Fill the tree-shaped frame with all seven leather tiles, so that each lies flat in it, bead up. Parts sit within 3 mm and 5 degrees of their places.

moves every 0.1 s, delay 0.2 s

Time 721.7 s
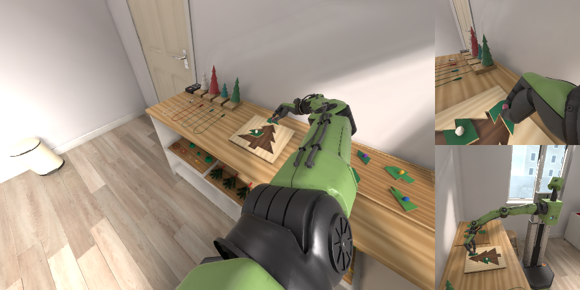C545 R580624424447584507508496600003t515533624i516558625m507545563r490543555e578565332 E451546

R498496524509516503500
R499497521510516503500
R499497519510515502500
R499498517509515502500
R498498515509516502500
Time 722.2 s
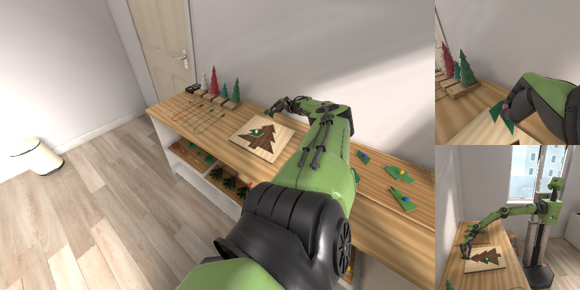C545 R579622438449578536537482591003t515533624i516558625m507545563r490543555e578566332 E451546

R498499512509516502500
R498499510508516502500
R497499508507517502500
R496499505506517501500
R496499503505517501500
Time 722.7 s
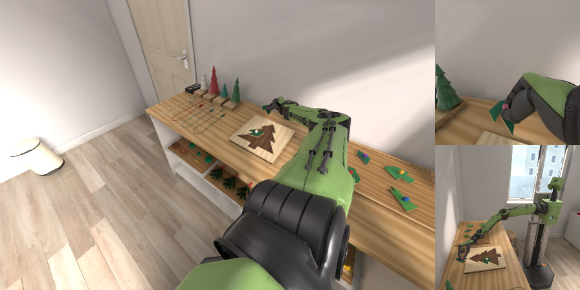C545 R578621447461569561562471573003t515533624i516558625m507545563r490543555e578571331 E451546

R495499501504517502500
R494500499502518503500
R494499497501518503500
R493499494499518503500
R493499491498518503500
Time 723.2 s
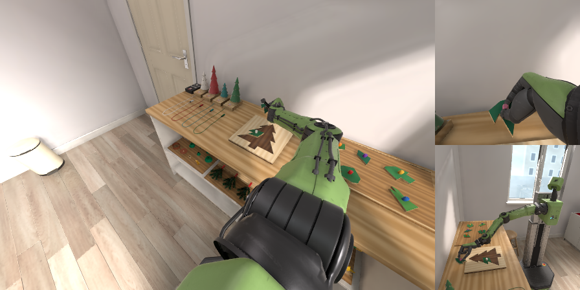C545 R577620449481562576583468546003t515533624i516558625m507545563r490543555e575580331 E451546

R493499490497517504500
R493500488496517505500
R493501486496517505500
R493501485495516505500
R494500485494516506500
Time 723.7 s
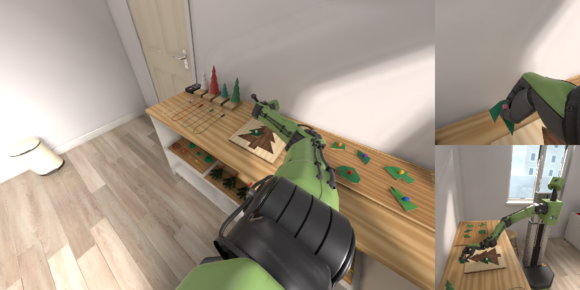C545 R574620445502565576595476518003t515533624i516558625m507545563r490543555e568588333 E451546

R495501484494516506500
R495502482494516506500
R496503481494516506500
R497503481494516506500
R497503481495516506500
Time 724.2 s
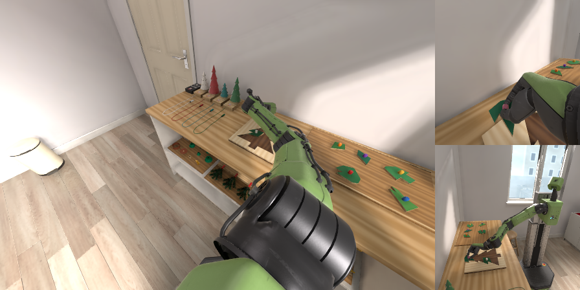C545 R571622436516573566599487490003t515533624i516558625m507545563r490543555e560591336 E451546

R497503480495516506500
R498504480494516506500
R499504479495516505500
R498504479495516504500
R498505481495514504500
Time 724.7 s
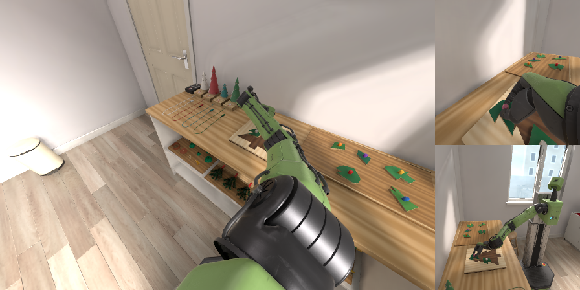C545 R569624425525582552592496462003t515533624i516558625m507545563r490543555e553592339 E451546

R498506486496511503500
R499511490498508502500
R499515495499505501500
R499514497
R500509499500501500500
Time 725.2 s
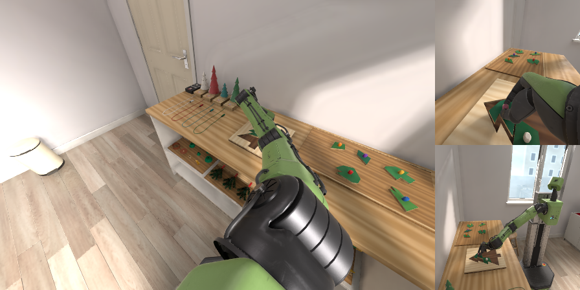C545 R569628416530587540582498442003t515533624i516558625m507545563r490543555e549593340 E451546

hold
hold
hold
hold
hold
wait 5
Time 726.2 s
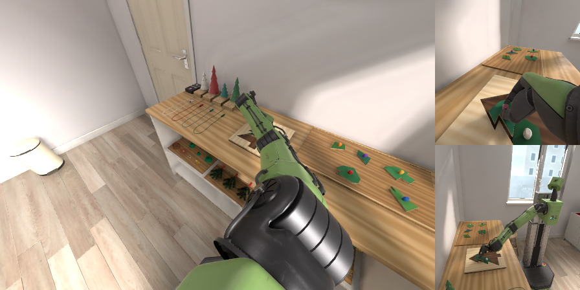C545 R569632415530587539580499440003t515533624i516558625m507545563r490543555e548594340 E451546

R500500500
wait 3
R499501501501499500500
R498502501501498499500
R498503500
R499503500500500500500
R500504500
R500504500
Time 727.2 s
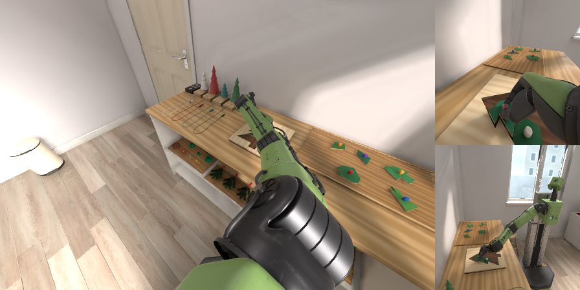C545 R568633416530586540581499442003t515533624i516558625m507545563r490543555e548595339 E451546

R500504500
R500504500500500500500
R500504500
R500503500
R500502500500500500500
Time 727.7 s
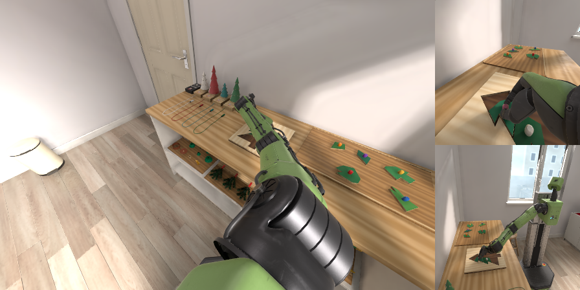C545 R568635416530587540581499442003t515533624i516558625m507545563r490543555e547595339 E451546

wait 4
R499500500
R497500500
R497500500
R497500500501500501500t502511497i502490497
Rt500504499i500497499
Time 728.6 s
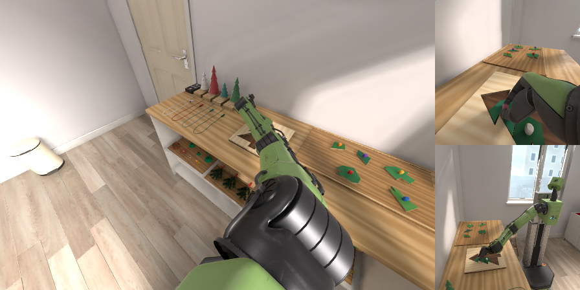C545 R568636416530587540581499442003t516533624i516558625m507545563r490543555e547596339 E451546

R499499500500500500500t500499500i500501500
Rt500498500i500502500
Rt500497500i500503500
Rt500496500i499504500
Rt500493500i499508500m500499505r500498504
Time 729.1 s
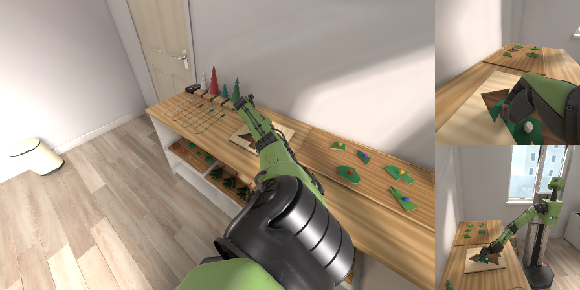C545 R567636416529587541581500442006t515531624i516560626m507545563r490543555e547596339 E451546

Rt500496500i499506500m500499504r500497506
Rm499499508r500498508
hold
Rr500500505
Rm500500502
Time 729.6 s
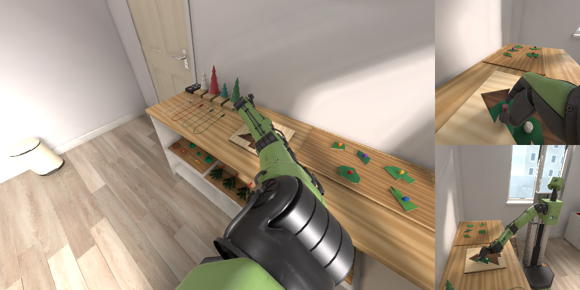C545 R567636416529586541581500442015t515526624i515568626m506543569r490540562e547596339 E451546

R500498500m500500502
R500495500m500500502
R500491500m500500502
R501488499502499497500
R502488497504497494500
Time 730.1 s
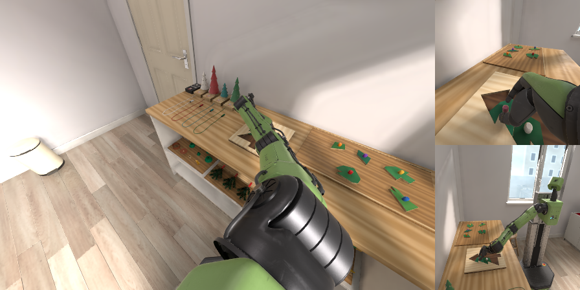C545 R567634416529586541581500442015t515526624i515568626m506543573r490540566e547595339 E451546

R501491494506495491500m500501501
R499493492507493490500
R496495489507491489500
R494497486507490490500
R490499483507489490500
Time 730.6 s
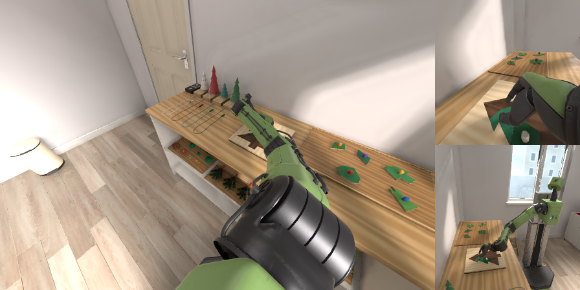C545 R567629414537577551586493449015t515526624i515568626m506544574r490540566e554597335 E451546

R488500481506488492500
R489502482503490494500
R492502487502493496500
R495502493501496498500
hold
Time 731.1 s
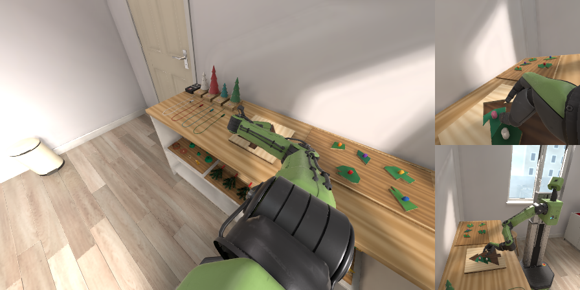C545 R562628405536566566592484465015t515526624i515568626m506544574r490540566e567598328 E451546

hold
hold
R497497508498501502500
R494494516496501505500
R489493522493500507500
R487493523491500508500
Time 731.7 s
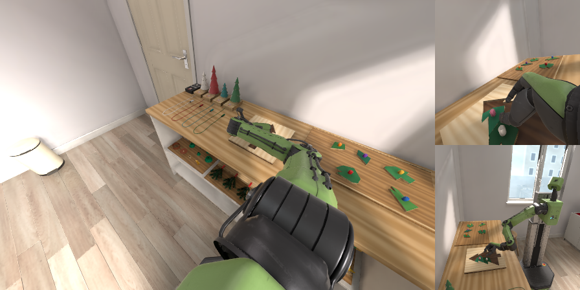C545 R561628405535566566593484467015t515526624i515568626m506544574r490540566e568598327 E451546

R488495520490500509500
R490497516491500508500
R496495512492498504500
R502493508494497501500
R504494504
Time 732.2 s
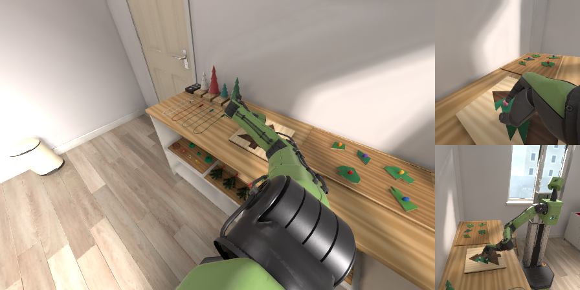C545 R555626416524580554595493468015t515526624i515568626m506544574r490540566e555599334 E451546

hold
hold
R500500500
B500500499
B501500492
B502500480
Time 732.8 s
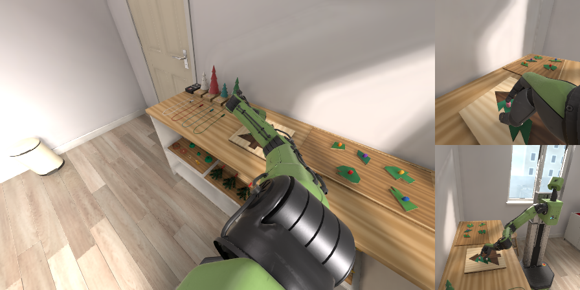C545 R556624418522583551595492471015t515526624i515568626m506544574r490540566e554597336 E451546

B502500464
R501500500 B503500451
R502500500500500500500 B504500440
B505500433
R500500500 B505500428
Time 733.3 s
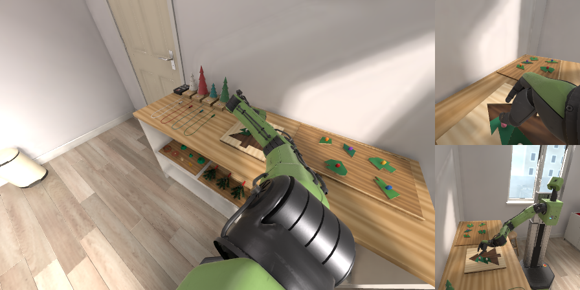C545 R556624418522583551595492471015t515526624i515568626m506544574r490540566e554597336 E451546

B506500427
B505500428
B505500432
B504500440
B504500451
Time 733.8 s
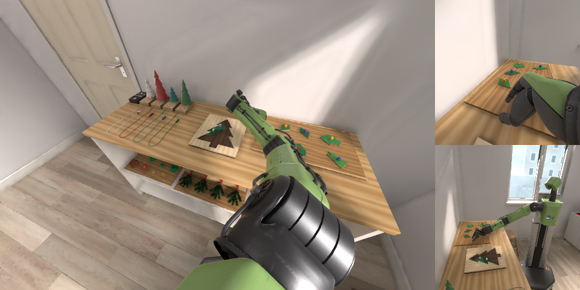C545 R556624418522583550595492471015t515526624i515568626m506544574r490540566e554597336 E451546

B503500463
B502500477
R498499499
R498499499
hold
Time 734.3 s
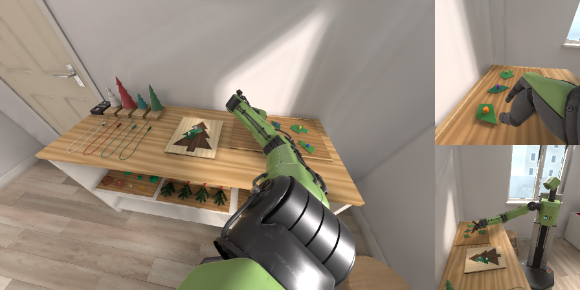C545 R556624418522583551595492471015t515526624i515568626m506544574r490540566e554597336 E451546

hold
hold
hold
hold
hold
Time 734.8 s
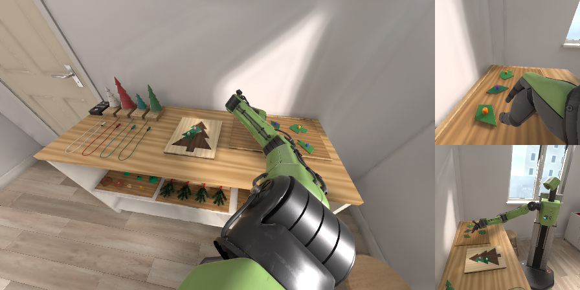C545 R556624418522583551595492471015t515526624i515568626m506544574r490540566e554597336 E451546

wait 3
R501502505500499501500
R503505512500497502500
R504508518501495503500
R505510521501494503500
R506511523501493503500
R507512522501494503500
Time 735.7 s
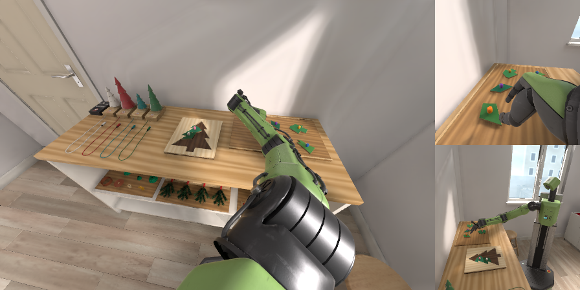C545 R557626422518584552597495475015t515526624i515568626m506544574r490540566e552597337 E451546

R506512516501496503500
R505512509501497501500
R504510504
R504508501
R502505501500500500500
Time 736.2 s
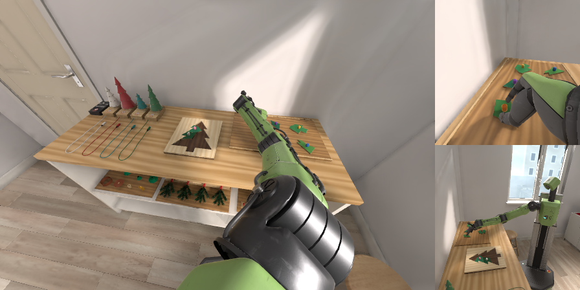C545 R560633432509584554599500484015t515526624i515568626m506544574r490540566e549596338 E451546

R501503500
R500501500
hold
hold
Rt500505500i501493500
